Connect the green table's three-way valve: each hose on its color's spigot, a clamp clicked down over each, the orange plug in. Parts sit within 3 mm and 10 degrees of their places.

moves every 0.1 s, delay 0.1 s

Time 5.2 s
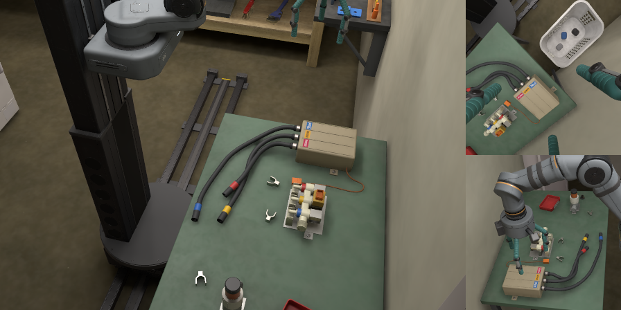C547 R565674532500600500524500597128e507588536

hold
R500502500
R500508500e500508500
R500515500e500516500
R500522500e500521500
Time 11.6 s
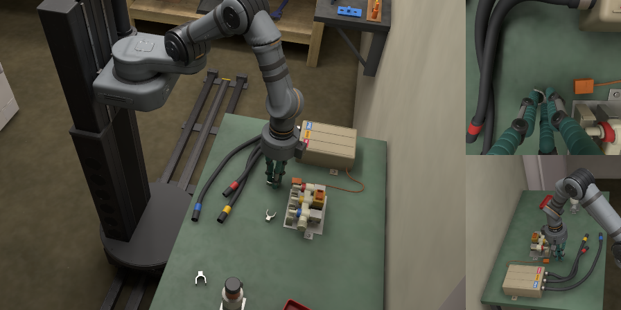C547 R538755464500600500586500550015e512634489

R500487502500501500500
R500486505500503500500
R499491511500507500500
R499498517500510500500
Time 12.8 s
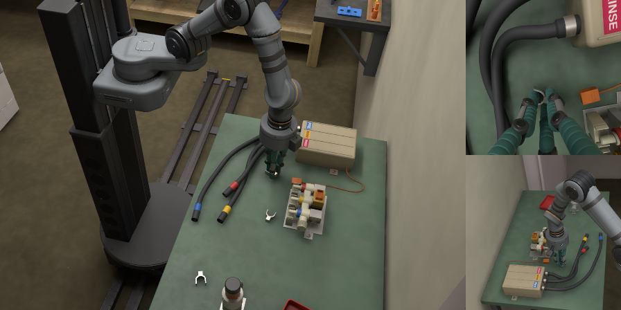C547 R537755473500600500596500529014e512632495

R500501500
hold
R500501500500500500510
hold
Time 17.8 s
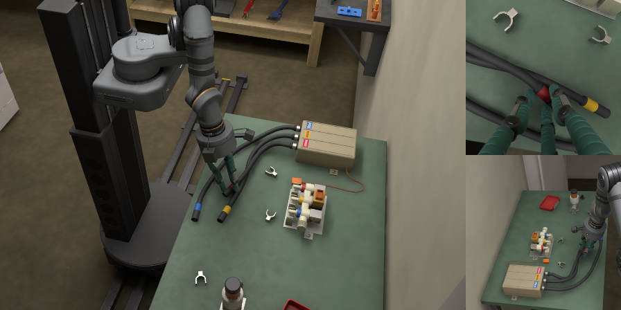C547 R506753460523596488569475432029e483629493

hold
hold
hold
hold
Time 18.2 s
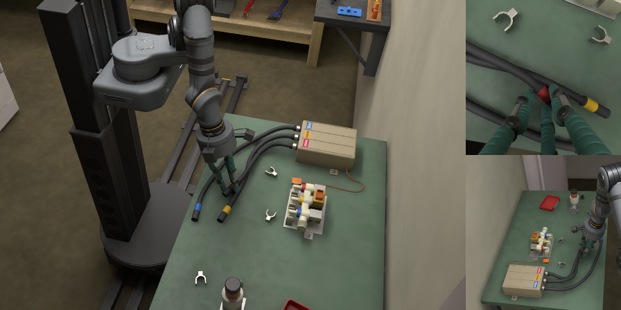C547 R506753460523596488569475432028e483629493

R500496500
R500491500
R500486500500498500500
R501485500499494501500
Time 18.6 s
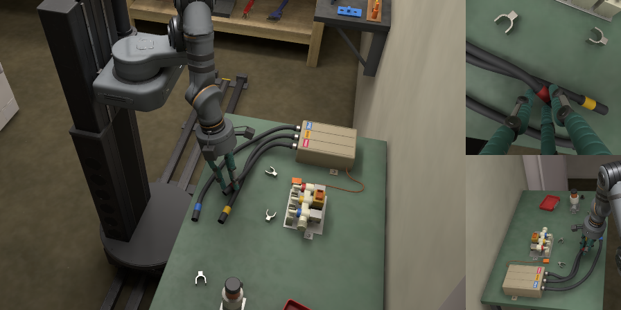C547 R506751460523596488569475432028e483627494

R503489500499489501500
R505494499498485502500
R506497499498482502500
R508498499498481502500
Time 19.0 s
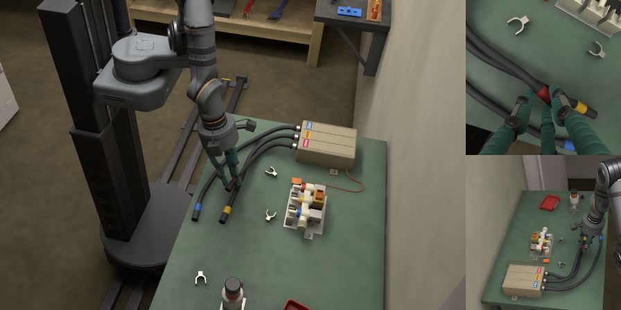C547 R507746459523597489580475446028e483623494

R510498499498481502500
R511497499497481502500
R512497499498482501500
R512497499498482501500
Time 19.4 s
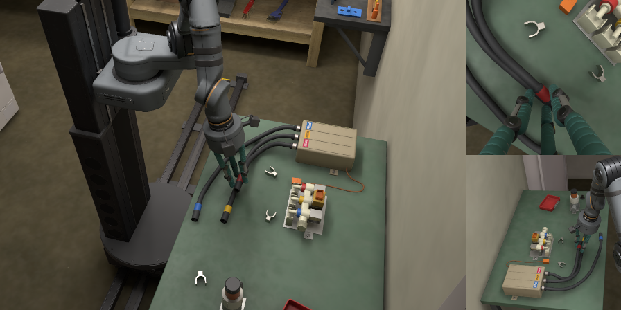C547 R511746459523597492593476471028e485623493

R512498498498481502500
R512498498497481502500
R512498499497481502500
R512498499497482502500
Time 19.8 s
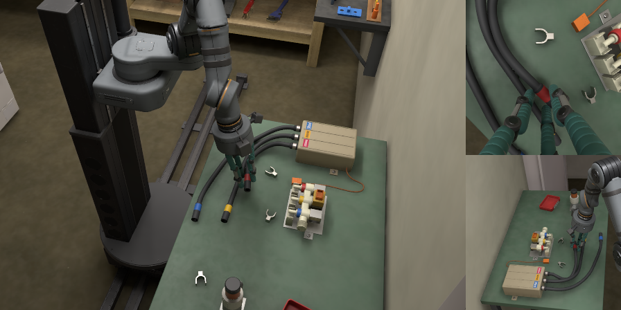C547 R516745458522597495598478499028e488623492

R512499498498482502500
R512500499498481502500
R512499498497481502500
R512499499497482502500
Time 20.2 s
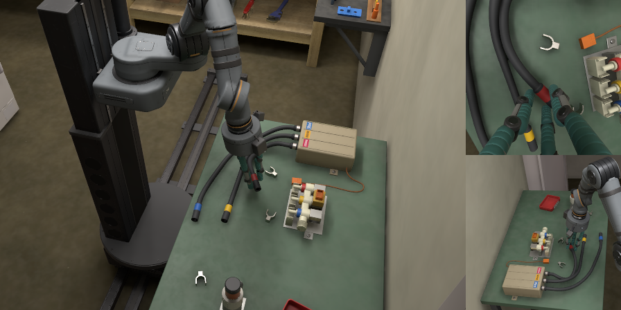C547 R521744458519598497595482527028e492624491

R511499499498482502500
R511500498498481502500
R511500498498481502500
R512500498497482502500
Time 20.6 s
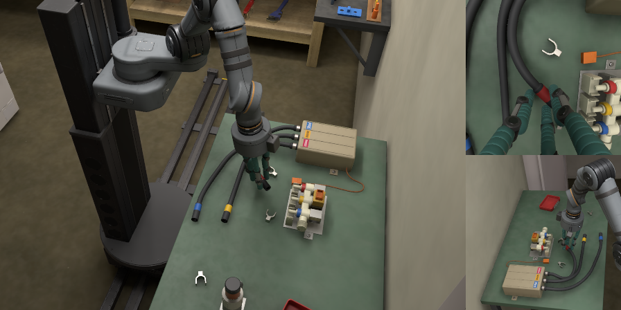C547 R526744457517599498584486553028e495625491

R512500499497482502500
R512501499497481502500
R511502498497481502500
R511502498498481502500
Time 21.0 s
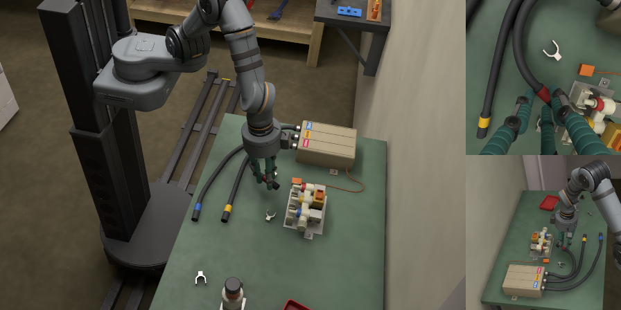C547 R531745457514599499567492574028e499627490

R510501498498481502500
R508501499497482502500
R507501499497482502500
R506500499497481502500
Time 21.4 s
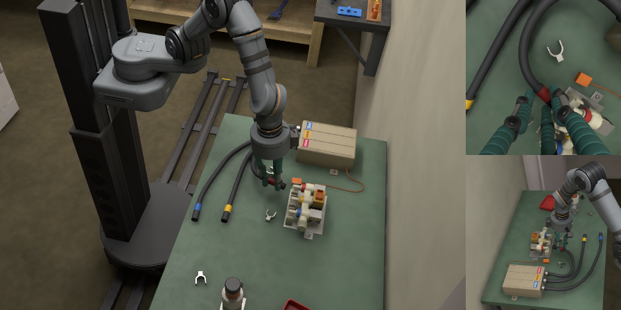C547 R535745456511599498544496590028e502629489

R505500498498484502500
R505501498499488501500
R506500498499493501500
R506500499
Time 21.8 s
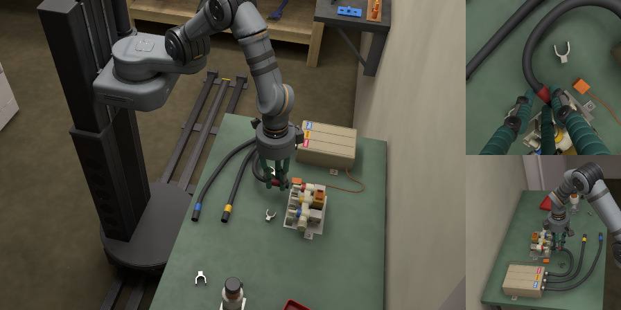C547 R538745455509600498524499597028e505630488

hold
hold
hold
R501499499501499501500
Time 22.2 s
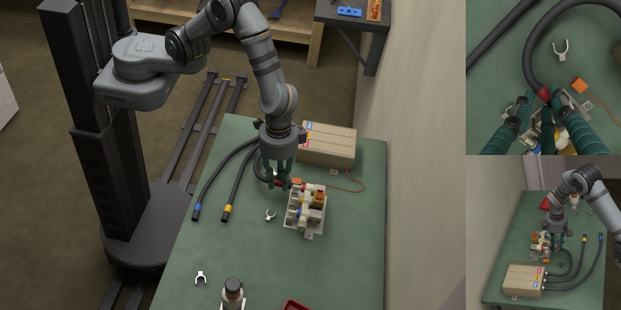C547 R539745455509600498524500597028e506630489

R503498498501499502500
R505499497
R505500498
R507500498
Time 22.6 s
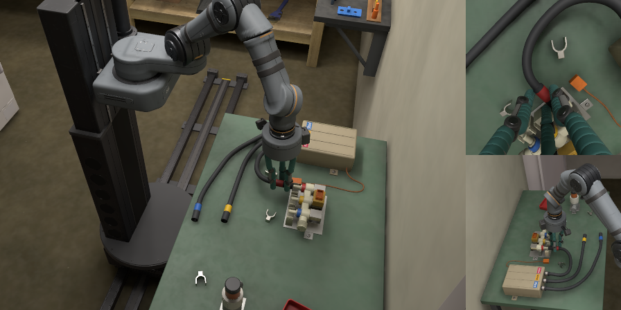C547 R541745454507600499523500597028e507631488

R508500498
R511499497
R513500496499500499500
R516500495499500497500
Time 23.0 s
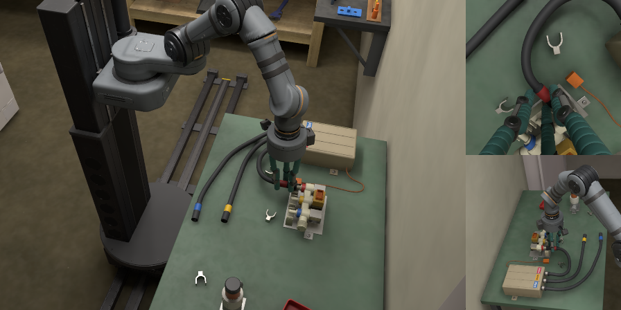C547 R544745454507600499523499597028e509632487

R517499495499500495500
R521500494498499494500
R521499494497500495500
R523499493497500495500
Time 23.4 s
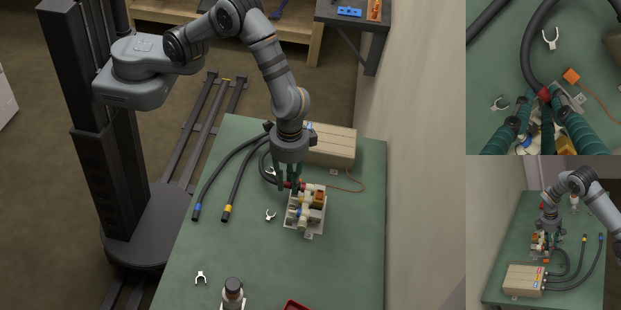C547 R546745453509600500523498597028e510634486

R524499493
hold
hold
R515499495497500497500
R508499497498500499500
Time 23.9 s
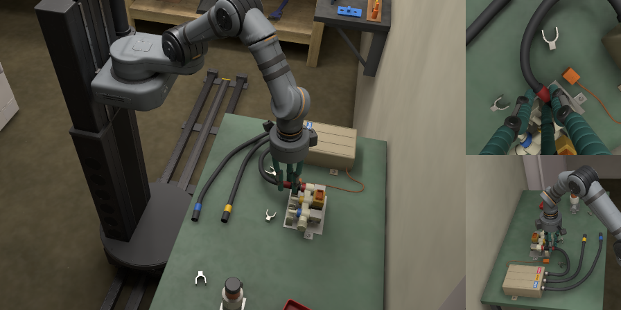C547 R546745453509600500523498597028e510634486

R502499499499500500500
R498499500499499501500
R497499500
hold
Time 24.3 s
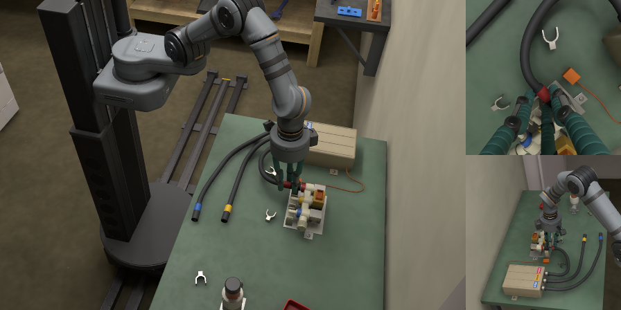C547 R546745453508600499523500597028e509633487

hold
R498499500501500500510
R499499500501501500509
R500499500
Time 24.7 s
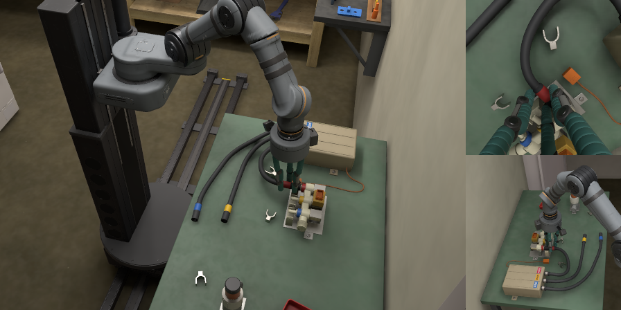C547 R546745453508600499523500597029e509633487

hold
hold
hold
hold
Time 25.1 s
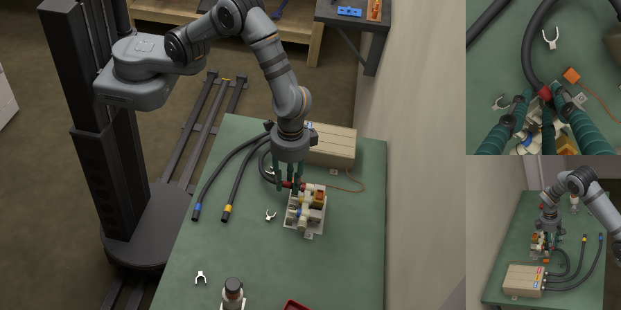C547 R546745453508600499523499597037e509633487

hold
R500496500
R499491500
R496487498499502500500
R490486496499505501500
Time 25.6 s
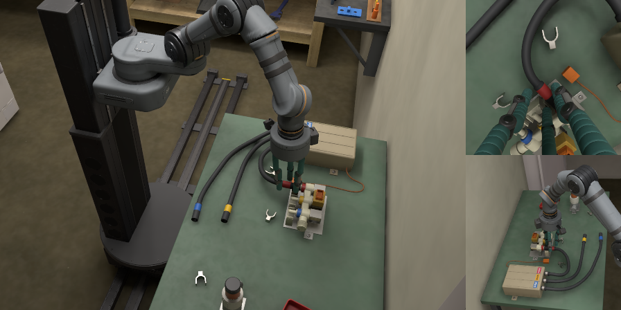C547 R545743453508600499523499597037e509632487

R478489492499509502500
R466493488499513502500
R457498484499514502500
R451501481498515502500
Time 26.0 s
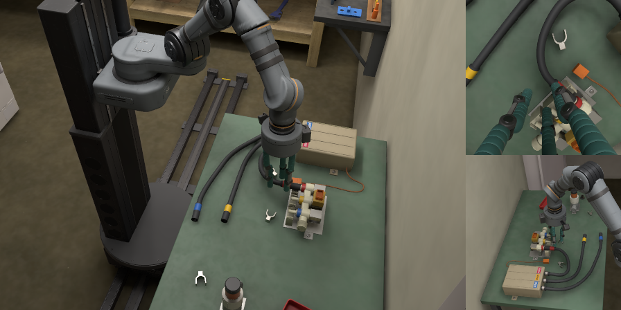C547 R537739450506600496536502593037e503628488

R449506481498515502500
R450510482499515502500e481502490
R457512485499515503500
R466513488498514503500
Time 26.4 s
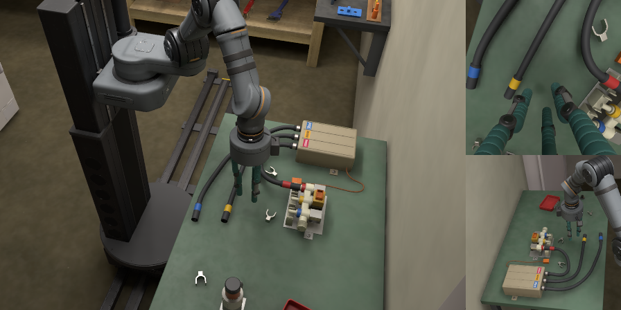C547 R516741442502600493555504583037e494626485

R479513492498512502500
R489513496499509502500
R497511499499505502500
R500507500
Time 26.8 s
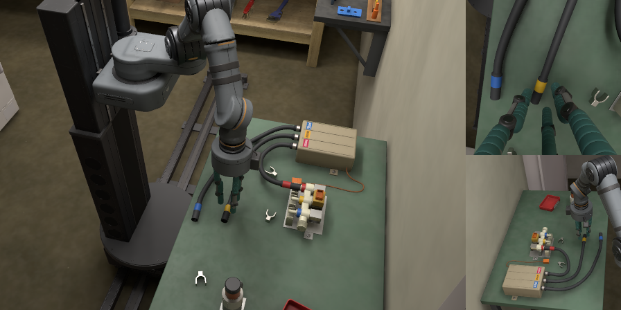C547 R505746438498600491569507572037e492629481

R500503500
hold
hold
hold
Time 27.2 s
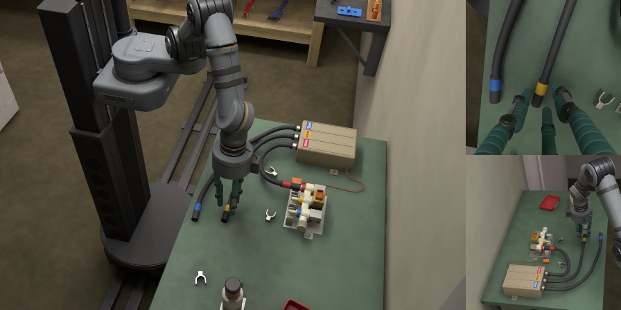C547 R505748438497600491570509571037e492630480

R500505500
R500510500
R500513500
R501512500
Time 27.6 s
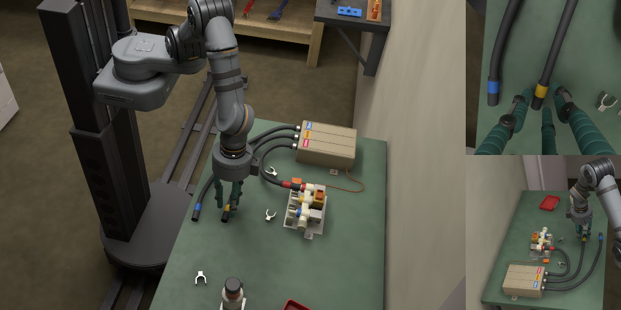C547 R505751438497600491570509571037e493631479

R500509500
R500505500
R500502499
hold
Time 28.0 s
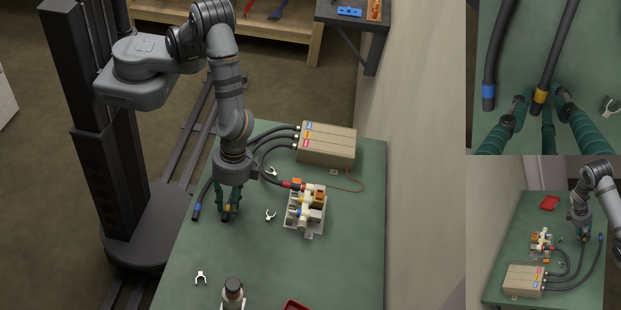C547 R505754438497600491570509571037e493634478

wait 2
R500500501500500500482
hold
R500500500
hold
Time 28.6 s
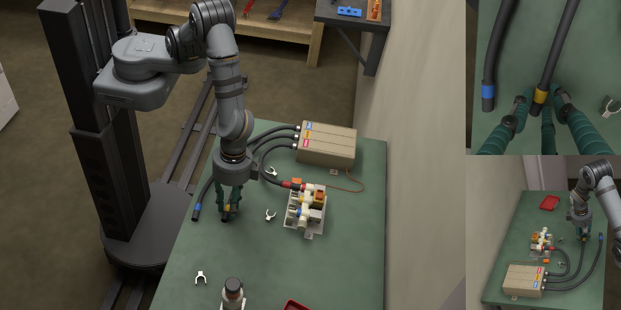C547 R505754438497600491570509571030e494634477

hold
hold
hold
hold
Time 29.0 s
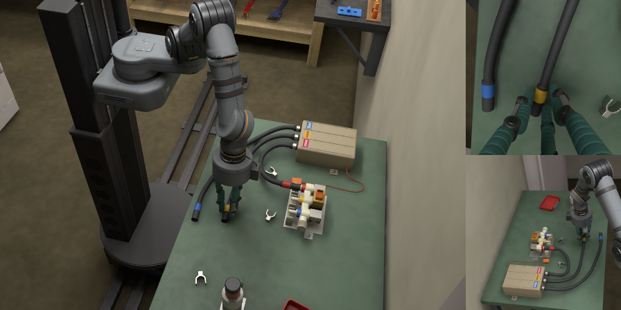C547 R505754438497600491570509571029e494634477

hold
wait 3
R500495500
R500490500
R501486501500498500500
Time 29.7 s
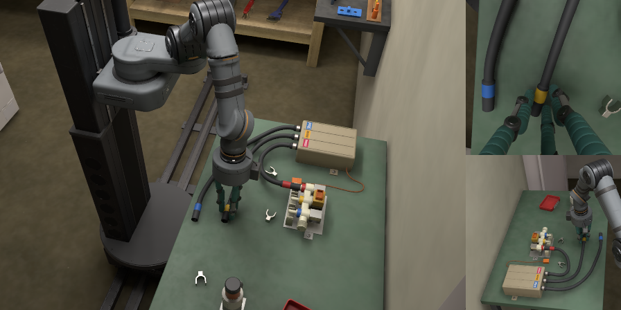C547 R505754438497600491570509571028e493633478

R502485501500495500500
R505488501501489500500
R508493502501484500500
R511496503500481500500
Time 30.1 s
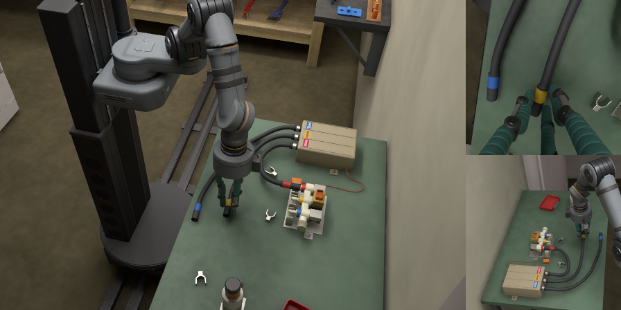C547 R506748438498600491564509577028e493630480

R513496504500481500500
R515496505500480500500
R515497505500480499500
R515497505500481499500
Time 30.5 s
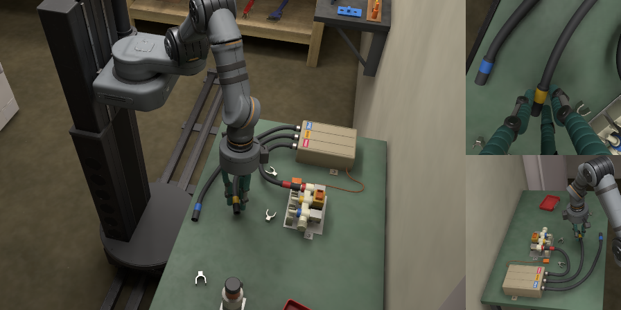C547 R512746440501600490539509592028e494628482

R514497505500481500500
R514498504500481500500
R515498504501480500500
R515498505501480500500
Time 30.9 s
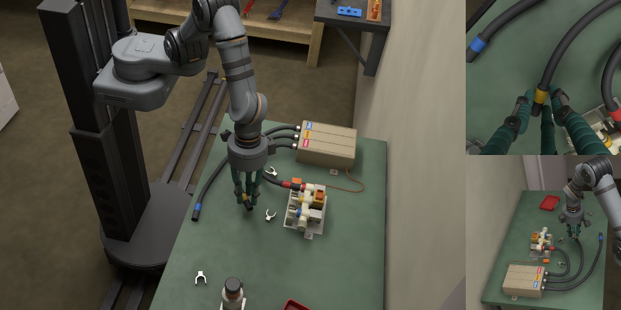C547 R518745442504600491512509599028e496627483

R515499505500481500500
R515500505500481499500
R515500505500480500500
R514500504500480500500
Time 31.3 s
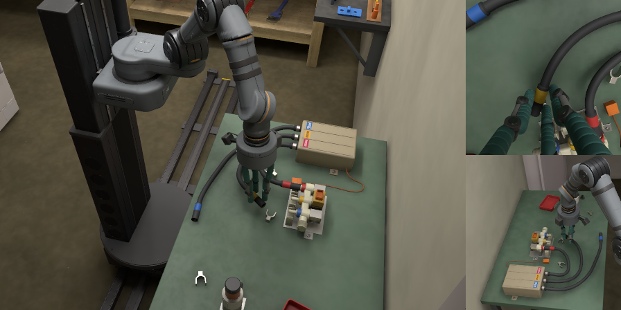C547 R524745444506600493483508598028e498628483

R514501504500481500500
R514501505500481499500
R514501505500481499500
R512501504500480500500
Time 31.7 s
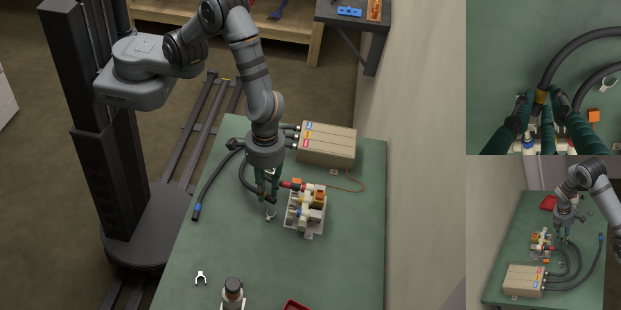C547 R530745446508600495455508589028e501628482

R510501503500481500500
R509501501500483500500
R508501500500487500500
R507500499500493500500
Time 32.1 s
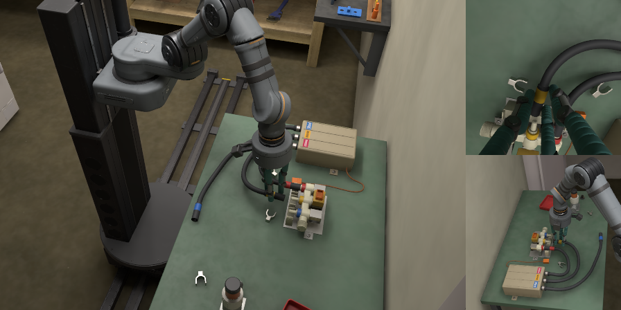C547 R535745447509600497432508573028e503629481

R505499499
R502500499
R501500500
hold
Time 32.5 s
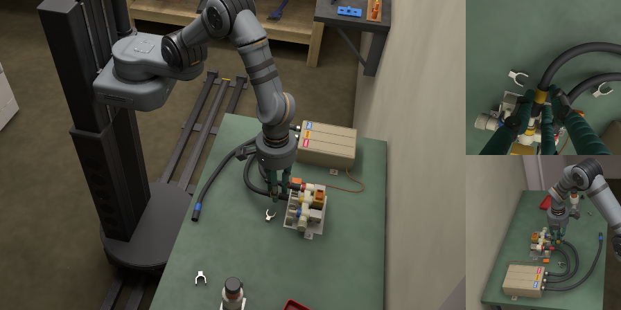C547 R537745447509600498428508569028e504630481

hold
R501500499
R503500499
R505500499
R506500499
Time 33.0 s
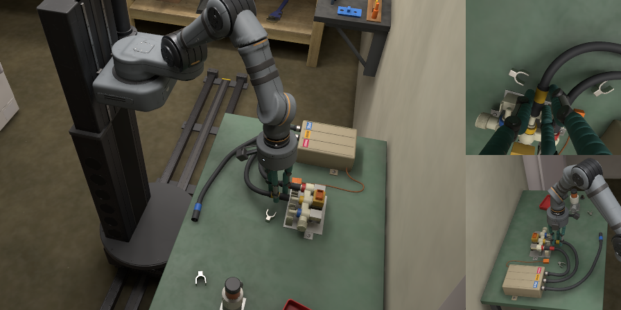C547 R538745447509600498428508569028e504630480

R507500498
R508499497
R510500497
R513500497
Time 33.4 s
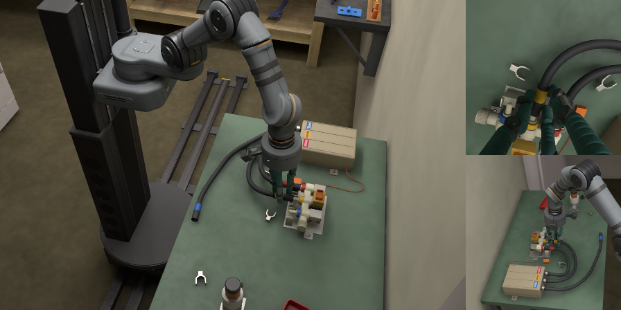C547 R541745446509600498428508569028e506632480

R516500496499499498500
R518500495498499496500
R521500494498499494500
R521500494498499494500
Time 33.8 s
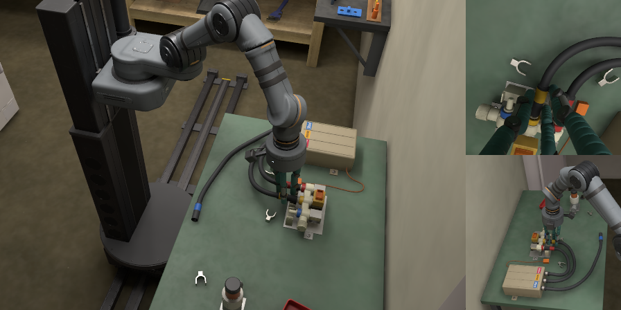C547 R544745446509600498428508569028e507633479

R523500494
R525500493497499494500
hold
hold
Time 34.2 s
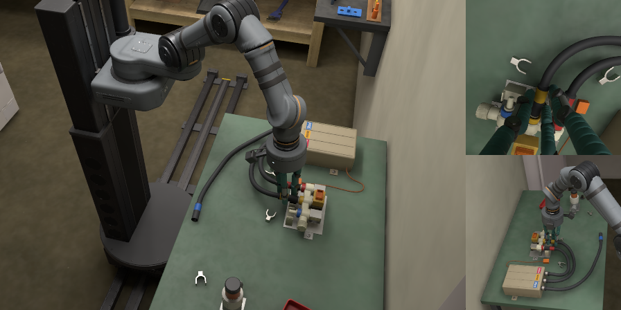C547 R544745446510599499429508570028e508634479

R516500495497499496500
R508500498498499499500
R502500499499499500500
R497500501499499500500
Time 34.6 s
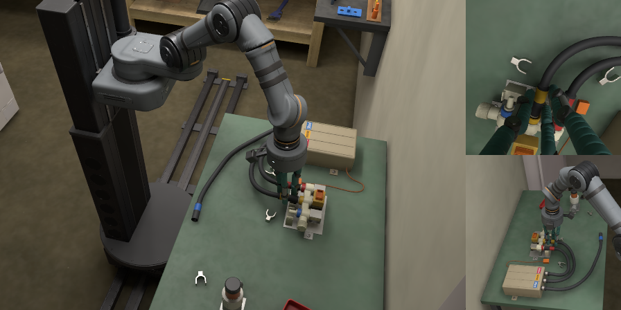C547 R544745446509600498428508569028e507633479

hold
hold
R498499501501500501510
R499500500501500501509
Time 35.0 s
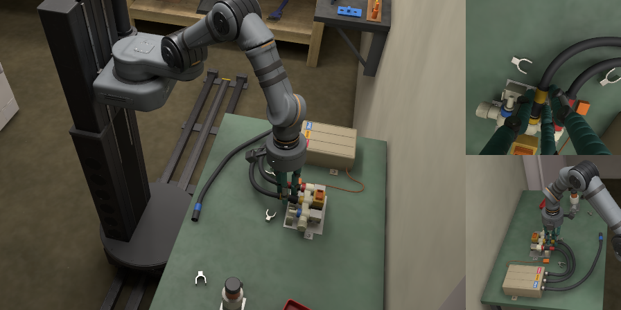C547 R544745446510599497428509569028e507632480

hold
R500500500
hold
hold
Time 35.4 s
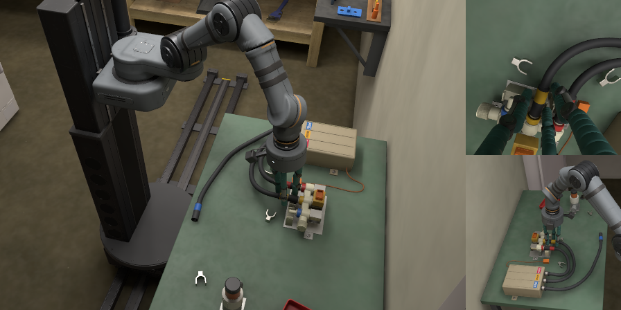C547 R543745445509600498428508569037e507633479

hold
hold
R500495500
R500491500
R498489498500501500500
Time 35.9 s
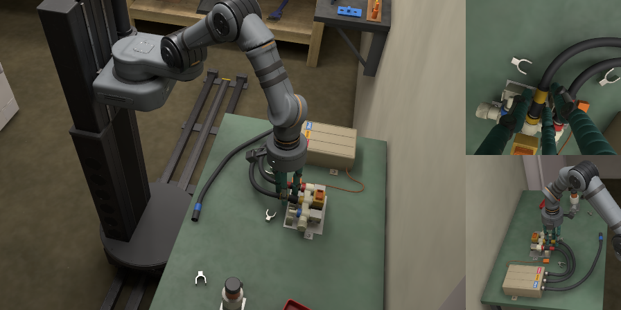C547 R543745446509600498428508569037e507632480

R495489495501502501500
R490494488503504501500
R485500481504506501500
R480504476505507502500
